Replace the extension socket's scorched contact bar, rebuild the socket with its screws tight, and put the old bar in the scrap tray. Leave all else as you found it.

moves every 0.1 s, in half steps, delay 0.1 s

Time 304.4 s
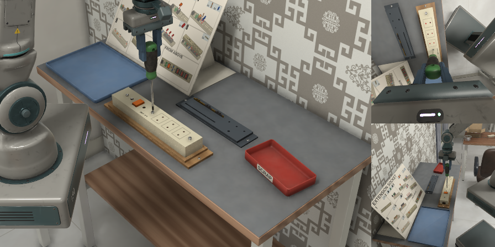C537 R479680567500600500426500433030e428571515

R502500499500380500500
R503500500500378500500
R501500502500378500500
R501500502500380500500
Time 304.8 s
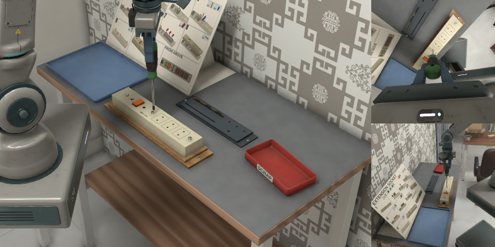C537 R480680567500600500503500400030e429571514

R501500502500380500500
R500500500500380500500
R498500501500378500500
R498500501500378500500
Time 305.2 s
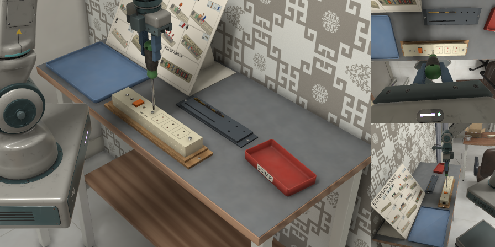C537 R480680567500600500578500438030e429571514

R498500501500380500500
R498500501500380500500
R498498501500380500500
R498498501500378500500
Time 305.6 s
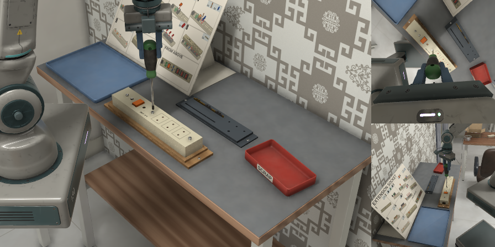C537 R479680567500600500595500530030e430571513

R500500500500378500500
R499500498500380500500
R497502500500380500500
R496506498500386500500
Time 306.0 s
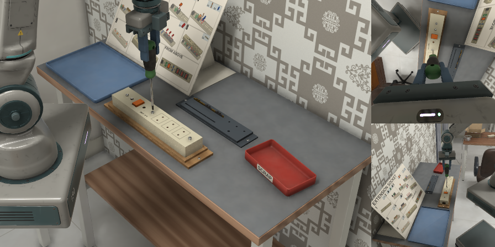C537 R479680567500600500548500588030e431571512

R499512498500428500500
R500514500500480500500
R501510502500544500500
R503508500502592499500
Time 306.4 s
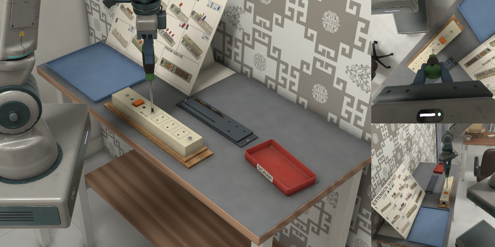C537 R479681567500600500498500600030e433571512

R504508502503616500500
R504508502502622499500
R502508503502624499500
R503508500502624499500
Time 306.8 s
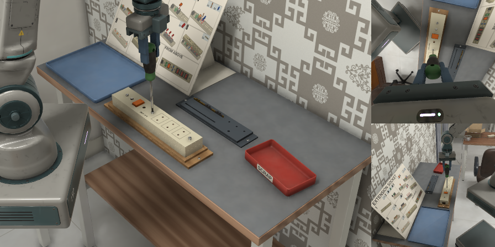C537 R479681567500600499565501576030e432571513

R503508500502624499500
R503508500502624499500
R503508500502624499500
R503508500500624497500
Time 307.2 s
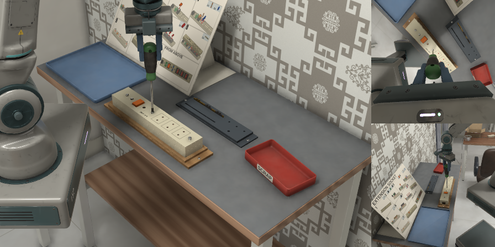C537 R479681567499600499600501499030e432571514

R503508500500624497500
R502508499500622497500e490500510
R502508499502622496500
R502508499500624497500
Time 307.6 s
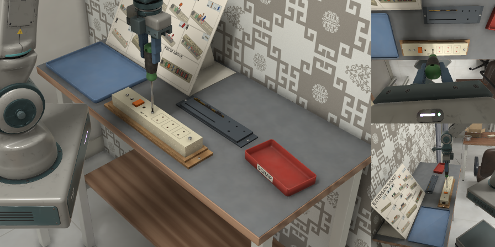C537 R479681567499600499555500417030e430571516

R502508499500624497500
R502508499500624497500
R500508500500624497500
R500508500500624497500
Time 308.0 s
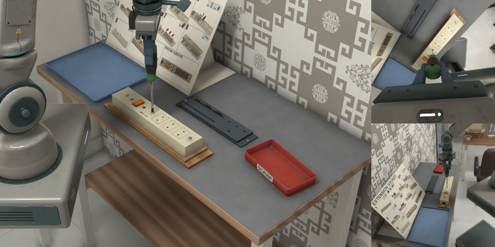C537 R479681567499600500482499402030e429571516

R500508500499624498500
R500508500499624498500
R500508500500624500500
R500508500500616500500
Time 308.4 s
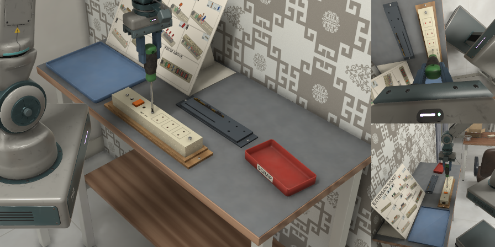C537 R479681567499600500413499451030e428571516

R500508500500574500500
R500508500500530500500
hold
hold
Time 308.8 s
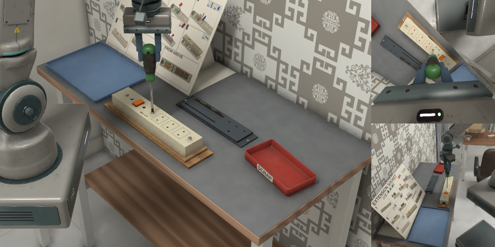C537 R479681567500600500400500502030e427571517

R500498500500502500500
R498490501500494500500
R500488500500454500500
R502492499500408500500
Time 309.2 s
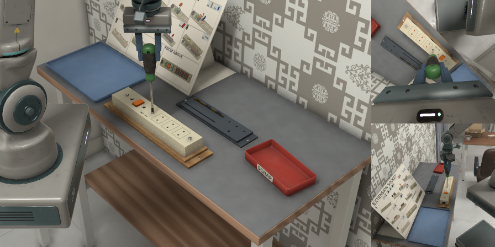C537 R479681567499600500400499501030e427571516

R502498499500384500500
R502500499500380500500
R500500497500380500500
R502498499500380500500
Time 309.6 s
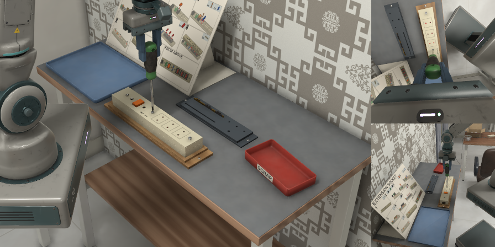C537 R479680567500600500433500426030e427571515

R503498500500380500500
R503500500500380500500
R500500500500378500500
R500500500501378502500
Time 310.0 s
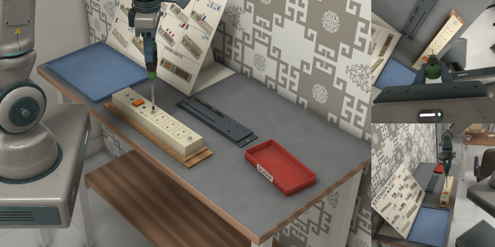C537 R480680567500600499513499401030e428571515

R501500502500380500500
R501500502500380500500
R501500502500378500500
R500500500500378500500
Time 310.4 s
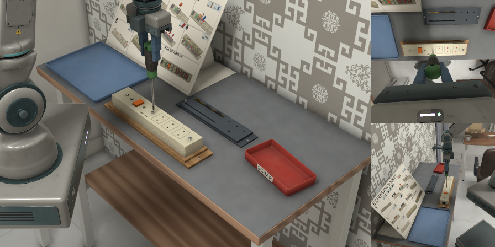C537 R480680567500600500585500447030e429571514

R498500501500380500500
R498500501500380500500
R498498501500380500500
R500498500500378500500
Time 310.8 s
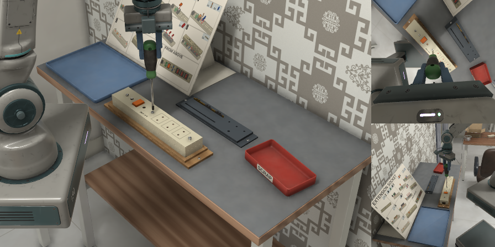C537 R480680567500600500595500530030e430571513

R498500501500378500500
R498500501500380500500
R497502500500380500500
R498506497500388500500
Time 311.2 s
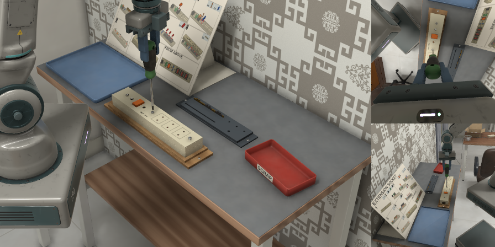C537 R479680568500600500538500592030e431571513

R499512498500428500500
R500514500501478502500
R501510502500542500500
R501508502502592499500
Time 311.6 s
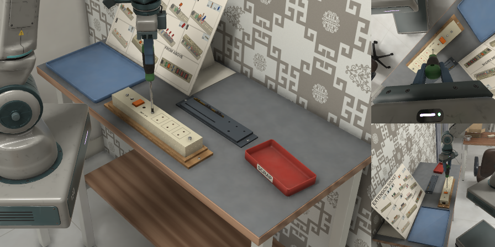C537 R479681567500600500500500600030e432571513

R503508500502618499500
R503508500502624499500
R503508500502624499500
R503508500502624499500e494500512
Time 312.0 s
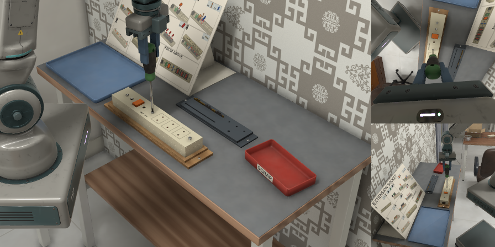C537 R479682567500600500565500576030e431571514

R503508500502624499500
R503508500502624499500
R503508500502622499500
R503508500502622499500
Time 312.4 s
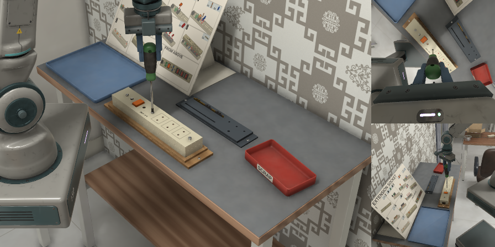C537 R479682567500600499599500488030e430571515

R503508500500624497500
R500508500500624497500
R500508500500624497500
R502508499500624497500
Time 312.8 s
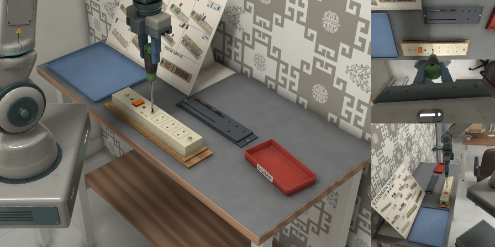C537 R479682567499600499564500423030e429571516

R502508499502624499500
R500508500500624497500
R500508500500624497500
R500508500499624498500
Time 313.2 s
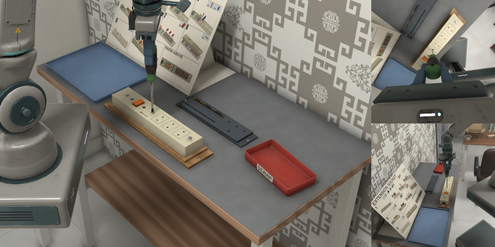C537 R479682566499600500482500402030e428571516

R500508500500624500500
R500508500500622500500
R498508501499622498500
R498508501500616500500
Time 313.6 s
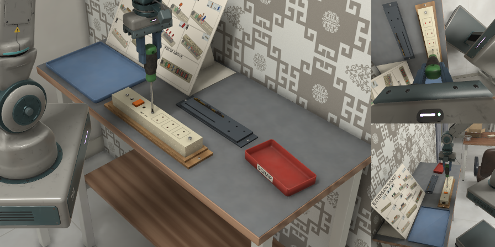C537 R479682567499600500408499460030e427571517

R500508500500576500500
R500508500500532500500
hold
hold
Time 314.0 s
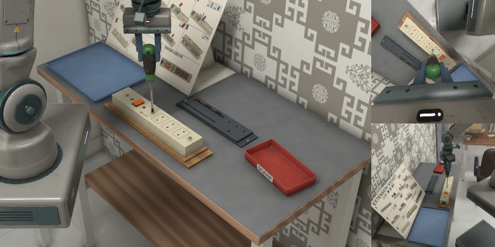C537 R479682567500600500400500503030e427571517

R500498500
R500490500500492500500
R500488500500452500500
R500492497502408499500
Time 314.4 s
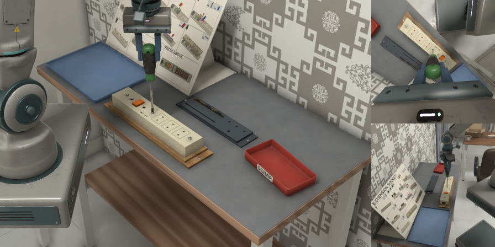C537 R479681567500600500400500501030e427571517

R502498499500386500500
R502500499500380500500
R502500499500380500500
R502500499500380500500
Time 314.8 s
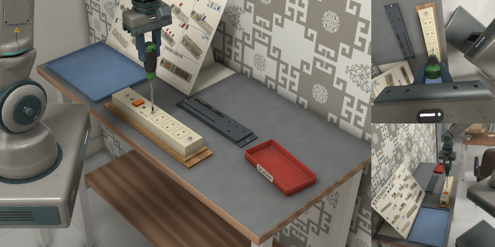C537 R479680567500600500433500426030e427571516

R502498499500380500500
R503498500500378500500
R502500499500378500500
R502500499500380500500
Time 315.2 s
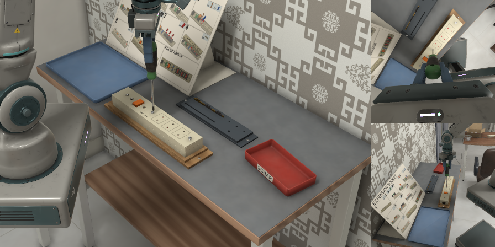C537 R479680567500600500503500400030e428571515

R501500502500380500500
R501500502500380500500
R501500502500378500500
R500500503500378500500
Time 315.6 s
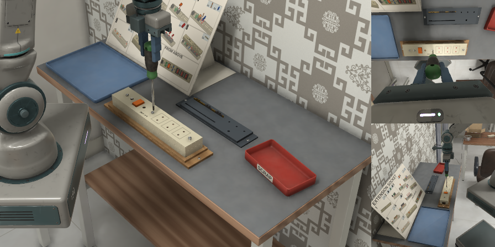C537 R480680567500600500578500438030e429571515

R500500503500380500500
R500500500500380500500e498502501
R500498500500380500500
R498498501500378500500
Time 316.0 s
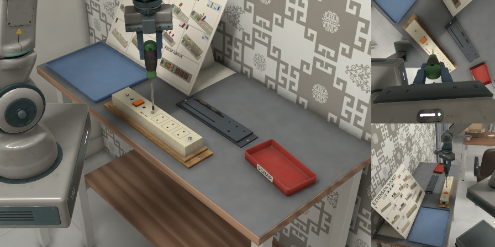C537 R480680567500600500595500530030e429571514

R498500501500378500500
R497500500500380500500
R497502500500380500500
R497506500500386500500
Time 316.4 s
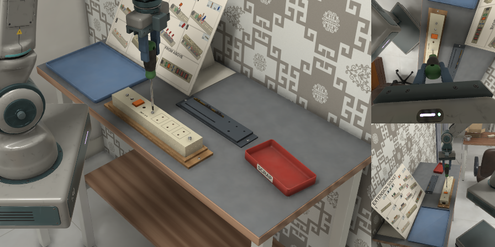C537 R479680567500600500548500588030e430571514

R497512500500426500500
R500514500500480500500
R501510502502544499500
R503508500503592500500
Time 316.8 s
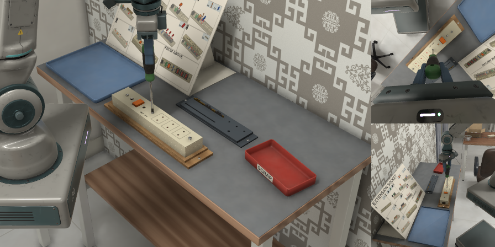C537 R479682567500600500497500600030e431571514

R503510500503618500500
R503510500502624499500
R501508502502624499500
R503508500502624499500
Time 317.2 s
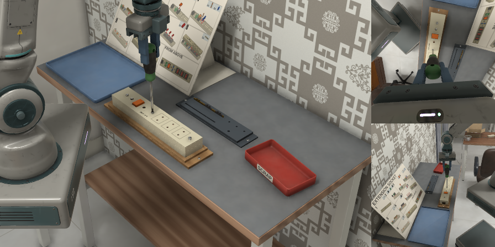C537 R479682567500600500573500568030e430571515

R503510500502622499500
R503510500502622499500
R503508500502624499500
R503508500502624499500
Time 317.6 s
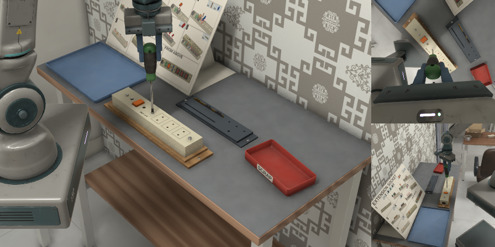C537 R479682567500600499600500499030e430571515

R502510499502624499500
R500510500500624497500
R500510500500624497500
R500510500502624499500
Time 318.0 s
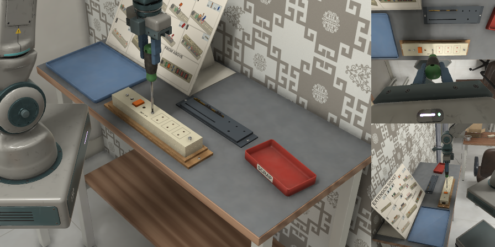C537 R479682567499600499563500423030e429571516

R502510499502624499500e493500510
R500510500502624499500
R498510501499622498500
R500510500500622500500
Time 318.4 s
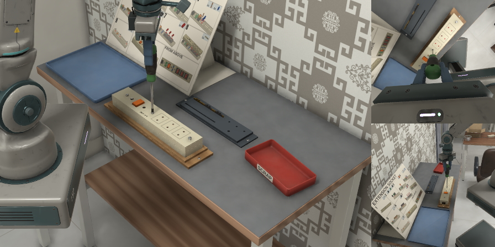C537 R479682566499600500482500402030e427571517

R500510500500624500500
R498510501500624500500
R500510503500624500500
R500510503500616500500
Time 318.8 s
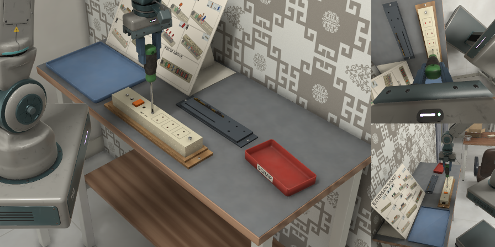C537 R479682567500600500408500460030e426571518

R500510503500576500500
hold
R500510500
hold
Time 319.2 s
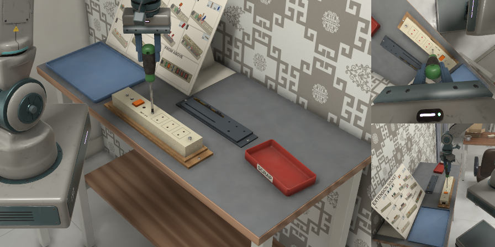C537 R479682567500600500400500502030e426571518

R500508500
R500498500
R500488500500494500500
R500486500500454500500
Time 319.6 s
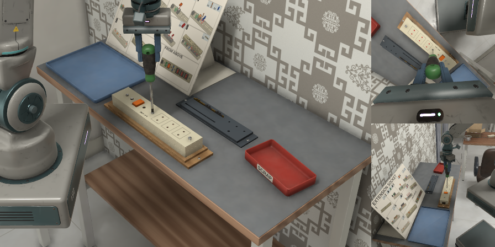C537 R479682567500600500400500502030e426571518

R500492497502408499500
R502498499501386502500
R502500499500380500500
R502500499500380500500
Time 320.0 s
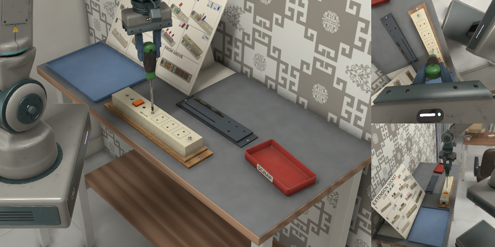C537 R479680567500600500413500451030e426571517

R500500497500380500500
R502500499500380500500
R503500500500378500500
R503500500500378500500
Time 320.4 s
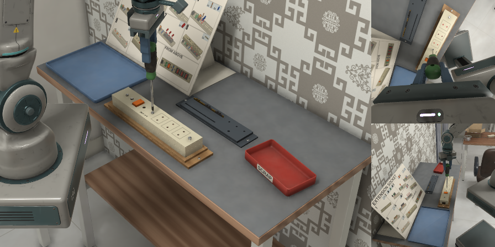C537 R479680566500600500492500400030e427571516

R503498500500380500500
R501500502500380500500
R501500502500378500500
R500500500500378500500
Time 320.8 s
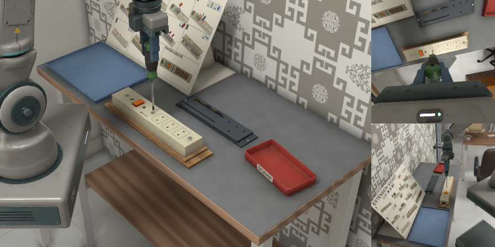C537 R480680567500600500571500430030e428571515

R500500500500380500500
R500500500500380500500
R501500502500380500500
R500498503500380500500
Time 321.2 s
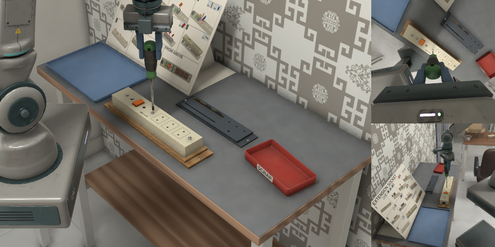C537 R480680567500600500600500498030e429571515

R498498501500378500500
R498500501500378500500
R497500500500380500500
R497502500500380500500
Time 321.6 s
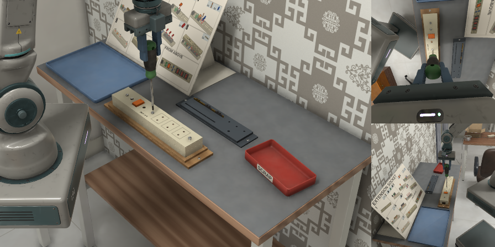C537 R480680567500600500566500575030e429571514

R497506500500386500500
R497512500501426502500e503502508
R500516500
hold
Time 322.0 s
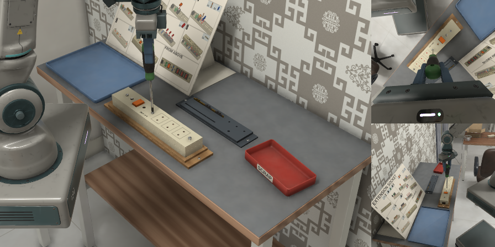C537 R479681567500600500498500600031e430571514

R500508500
hold
hold
R501508502502548499500
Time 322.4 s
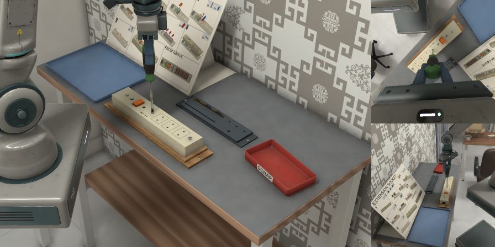C537 R479682567500600500496500600030e430571515

R503508500502598499500
R503508500500620500500
R503508500500622500500
R503508500502624499500
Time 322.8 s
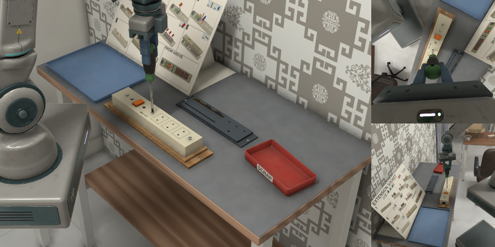C537 R479682567500600500547500588030e430571515

R503508500502624499500
R503508500502624499500
R503508500502624499500
R500508500502624499500
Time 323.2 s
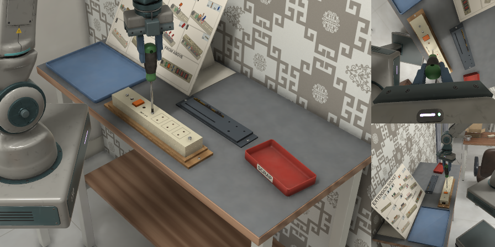C537 R480682567500600499598501520030e430571516

R502508499502624499500
R500508500502624499500
R500508500502624499500
R500508500502626499500
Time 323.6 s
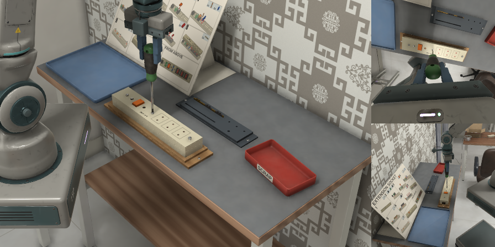C537 R479682567500600499579500439030e429571517

R500508500502622499500
R500508500500596500500
R501500502500496500500
hold
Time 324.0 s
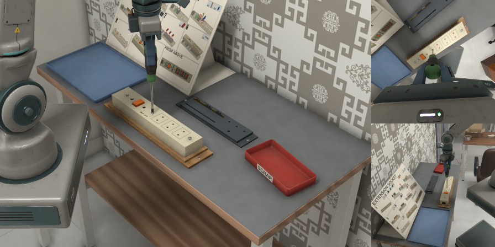C537 R479682566500600499513499401030e428571517

hold
hold
R500500500
hold
R500500500502506499500
